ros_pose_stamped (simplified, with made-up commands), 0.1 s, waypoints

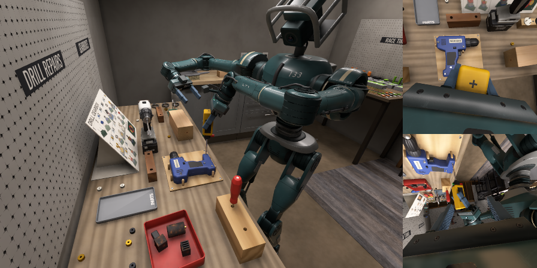R 357 -288 269, -17 85 -50, -98 -20 -1, 78. L 392 -124 215, 39 -28 -88, -57 -82 1, 42. Base. Camera 844 475 592, -51 -70 -50, -82 57 3
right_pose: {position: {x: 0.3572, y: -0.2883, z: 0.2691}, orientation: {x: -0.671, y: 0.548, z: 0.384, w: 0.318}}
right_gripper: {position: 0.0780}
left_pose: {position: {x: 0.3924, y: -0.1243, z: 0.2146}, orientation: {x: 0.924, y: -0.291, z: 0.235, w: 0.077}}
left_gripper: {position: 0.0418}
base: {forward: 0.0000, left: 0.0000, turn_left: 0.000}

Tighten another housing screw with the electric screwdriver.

right_pose: {position: {x: 0.3570, y: -0.2883, z: 0.2691}, orientation: {x: -0.672, y: 0.546, z: 0.384, w: 0.322}}
left_pose: {position: {x: 0.3927, y: -0.1238, z: 0.2166}, orientation: {x: 0.936, y: -0.249, z: 0.239, w: 0.067}}
left_gripper: {position: 0.0320}
base: {forward: -0.0003, left: -0.0006, turn_left: -0.001}
